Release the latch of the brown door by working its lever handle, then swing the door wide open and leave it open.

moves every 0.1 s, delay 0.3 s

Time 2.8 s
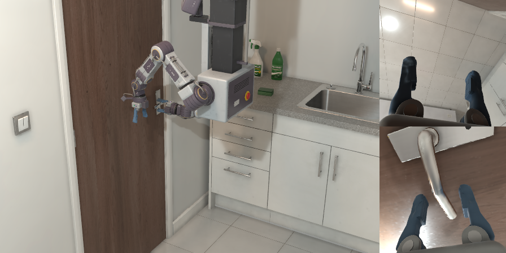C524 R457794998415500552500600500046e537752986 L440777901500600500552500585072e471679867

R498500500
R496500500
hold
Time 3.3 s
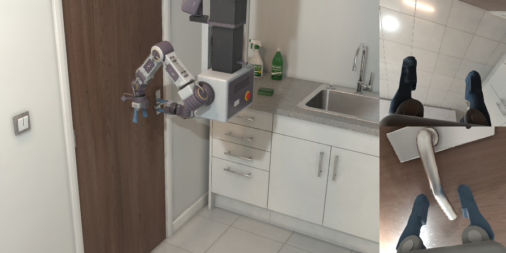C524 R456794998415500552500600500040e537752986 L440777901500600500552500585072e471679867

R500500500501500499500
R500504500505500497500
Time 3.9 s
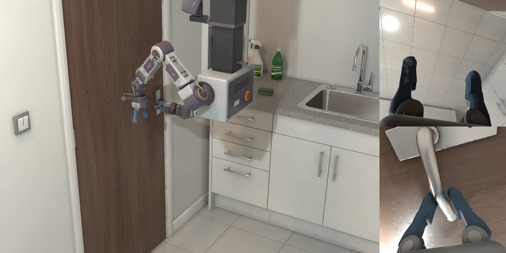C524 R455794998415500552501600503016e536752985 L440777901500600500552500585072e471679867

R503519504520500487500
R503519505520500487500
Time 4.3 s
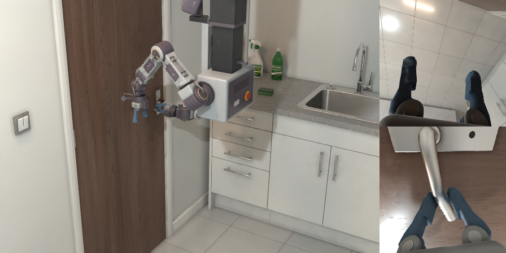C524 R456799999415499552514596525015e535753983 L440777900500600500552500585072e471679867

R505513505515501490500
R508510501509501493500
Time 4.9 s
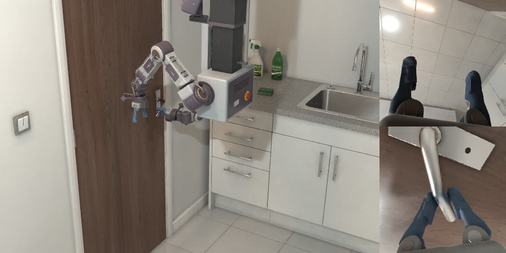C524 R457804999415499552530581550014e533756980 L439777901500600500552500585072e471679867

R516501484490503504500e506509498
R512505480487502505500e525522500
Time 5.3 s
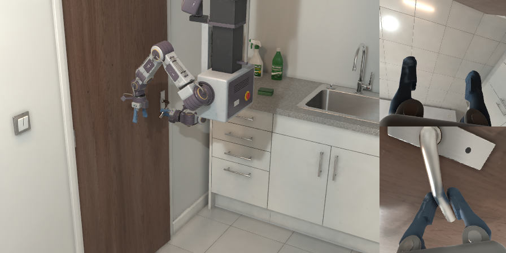C524 R463804996417500556532583547014e533757980 L440777900500600500552500585072e471679867

R516488480485504513500e544532494
R517486479483504515500e541531489
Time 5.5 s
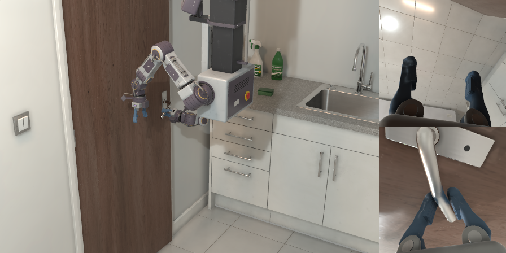C524 R465804994418501558530586541014e535758980 L440777901500600500552500585072e471679867

R518486479482505515500e539531484
R519486479481505516500e537529480
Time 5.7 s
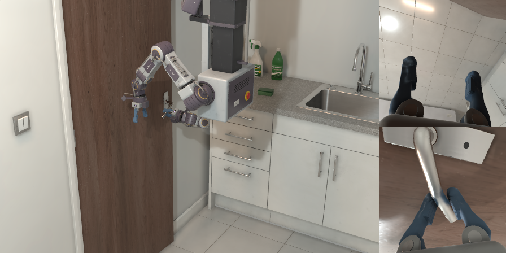C524 R467803992419501559527590535013e542764980 L440777901500600500552500585072e471679867

R519486479481505516500e533526478
R517487482483504515500e528521478
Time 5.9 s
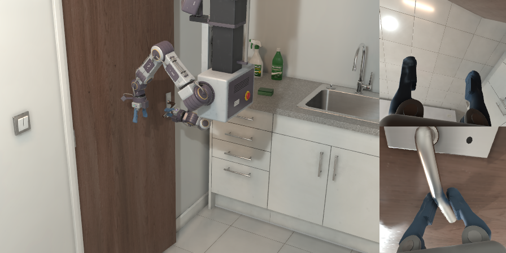C524 R469800988421501561521594526013e548769979 L440777901500600500552500585072e471679867

R514489485486503513500e522517481
R509493491491502509490e514511487
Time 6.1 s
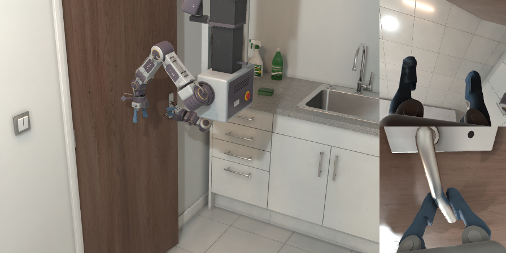C524 R472798985423501563514598516012e554773976 L440777901500600500552500585072e471679867

R505497495
hold
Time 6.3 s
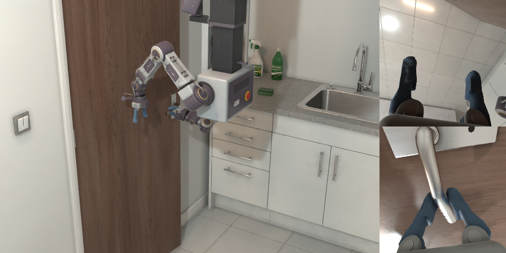C524 R475795982424500565506600507012e559777973 L440777901500600500552500585072e471679867

hold
hold
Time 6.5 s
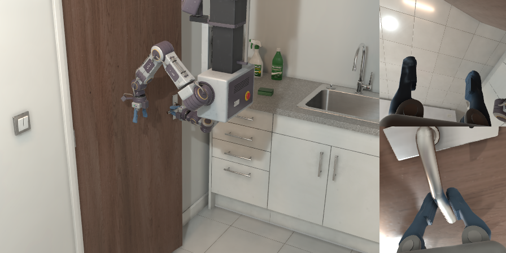C524 R476794980425500566502600503012e562779970 L440777900500600500552500585072e471679867

hold
hold
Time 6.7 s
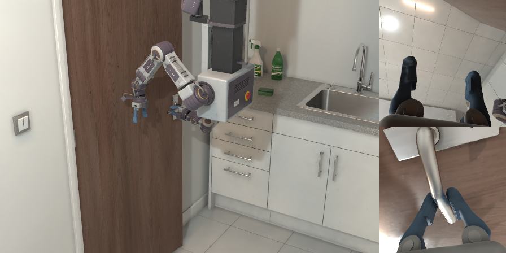C524 R476794980425500566502600502012e562780970 L440777901500600500552500585072e471679867

B499501499
B498503497
B495507494
B493511490
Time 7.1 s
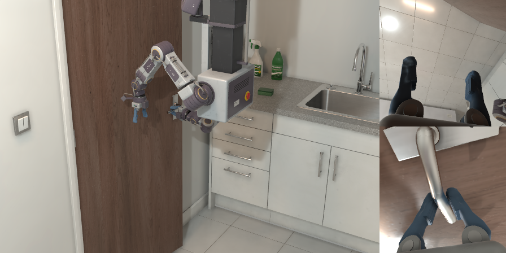C524 R476794980425500566502600502012e562780970 L440777901500600500552500585072e471679867

B490515486
B487518483
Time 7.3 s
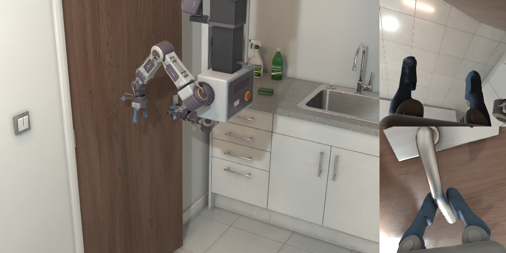C524 R477794980425500566502600502012e563780969 L440777900500600500553500585072e471679866

B485522480
B483526477
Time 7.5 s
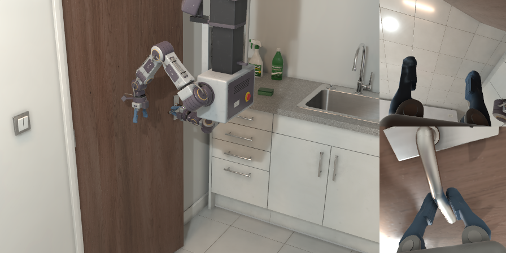C524 R478794978426500567502600502012e564780966 L440777899500600500554500584072e471679865

B481529473
B479532470
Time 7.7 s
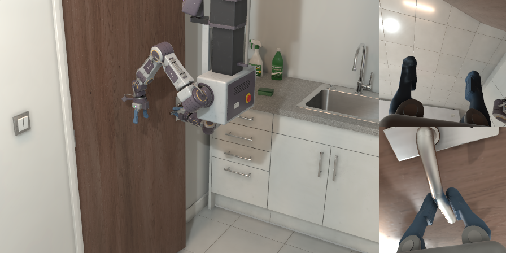C524 R481794975428500569502600502012e566780961 L441777897500600500556500583072e471679862

B476536468
B474539465
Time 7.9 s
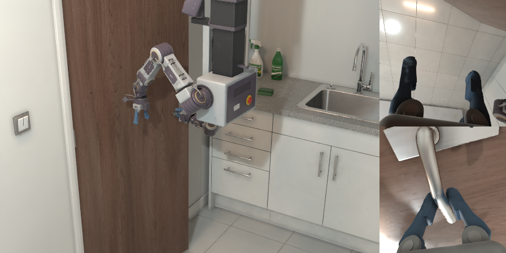C524 R485794971430500572502600502012e569780954 L442777894500600500559500581072e471679858

R500500497498500502500 B473542462
B472545460
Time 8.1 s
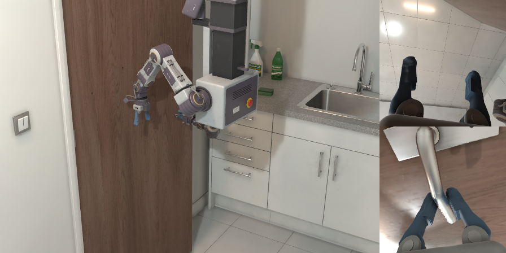C524 R489794966434500575502600502012e573780944 L443777891500600500562500578072e470679853

B470547458
B468550455
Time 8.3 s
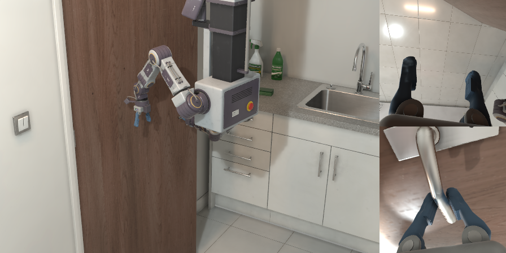C524 R494794959438500578502600502012e577780933 L444777886500600500566500575072e469679847

B466552453
B465554451
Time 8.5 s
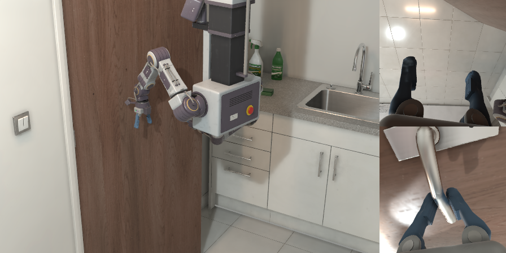C524 R500794950443500582502600502012e580780919 L445777881500600500571500571072e467679840

B465556449
B464559447
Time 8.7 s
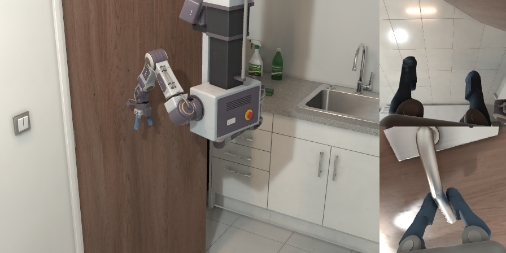C524 R505794941449500586502600501012e583780904 L446777875500600500575500566072e465679833

B462560446
B461561446
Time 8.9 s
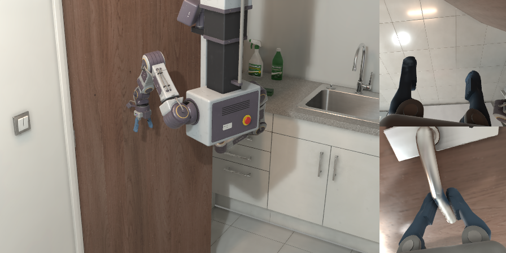C524 R510794929455500589503600501012e585780887 L446777868500600500580500560072e462679825

B461562445
B461563444
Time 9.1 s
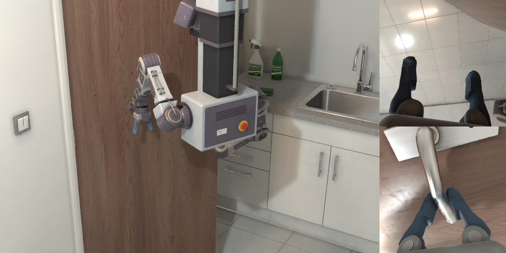C524 R515794917463500593503600501012e586779869 L446777862500600500585500553072e458679817

B461564443
B460564443
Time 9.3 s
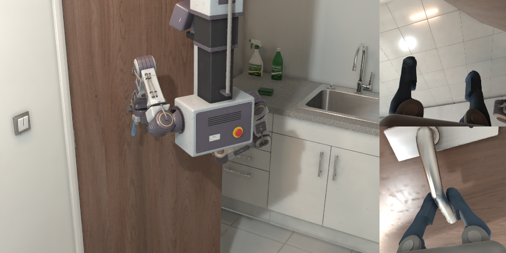C524 R519794904471500596503600501012e585779850 L445777854500600500589500546072e454679809

B460564443
B460564443
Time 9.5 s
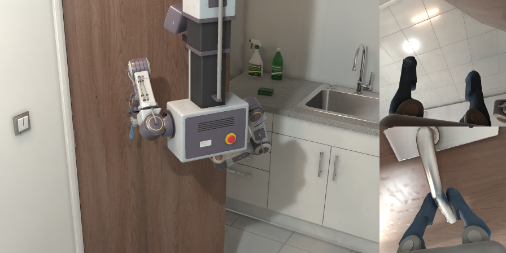C524 R521794890479500598503600500012e583779831 L443777847500600500592500538072e448679801

B461563443
B461563444
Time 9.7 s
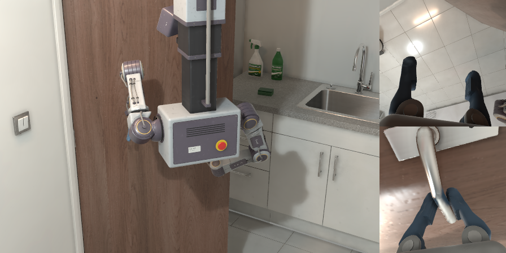C524 R523794876488500599503600500012e579779811 L441777840500600500595500530072e442679793

B461562444
B462561445
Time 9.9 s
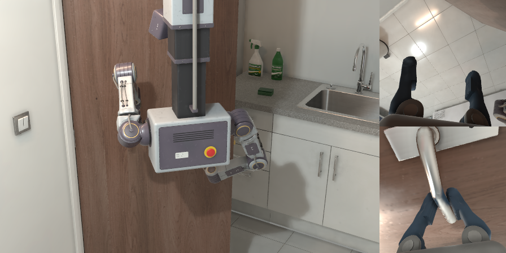C524 R523794861497500600503600500012e573779792 L438777832500600500598500522072e435679786

B463560447
B464558448
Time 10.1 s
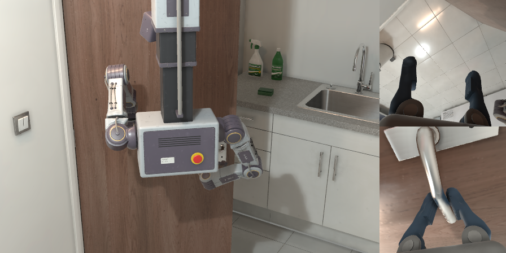C524 R522794847506500600503600500012e565779774 L435777826500600500599500513072e427679780

B464556449
B465554451
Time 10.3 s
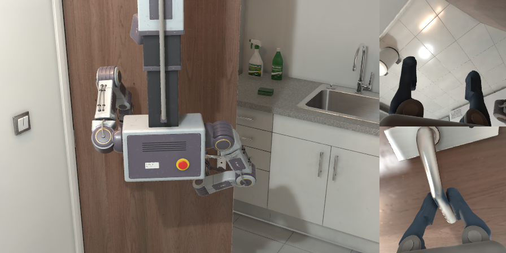C524 R519794834514500599503600499012e557779757 L431777819500600500600500505072e420679775

B467552453
B468550455
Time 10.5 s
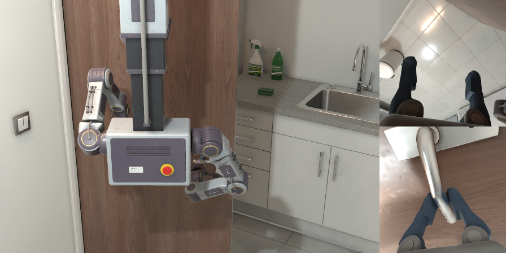C524 R516794821522500598503600499012e547779742 L426777814500600500600500497072e412679770

B470548457
B471545460
